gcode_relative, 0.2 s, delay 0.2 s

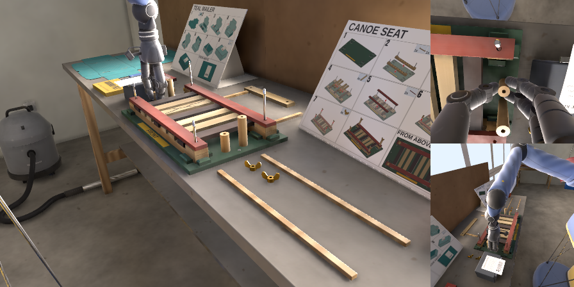R 657 179 869, -1 0 -100, 0 100 0, 8, tips 0 -17 176, 15 15 177, -15 13 177. Base. Camera 256 -957 1244, 42 80 -43, 86 -50 -8

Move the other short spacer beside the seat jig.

G91 G1 X0.0 Y0.0 Z0.0 A0.0 B0.0 C0.0 S15.0
M100 (thumb) 0.0 -2.8 0.5
M100 (index) 0.0 3.0 -0.2
M100 (middle) 0.0 2.9 -0.3
